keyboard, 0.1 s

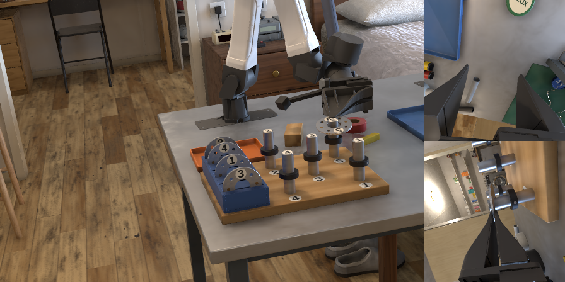R 193 420 1205, -1 16 -99, 2 99 16, 2. L 593 383 1319, -7 100 0, 97 7 24, 75. Camera 509, -4 35 94, 99 10 0

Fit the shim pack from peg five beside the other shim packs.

R> d1 r9 x2
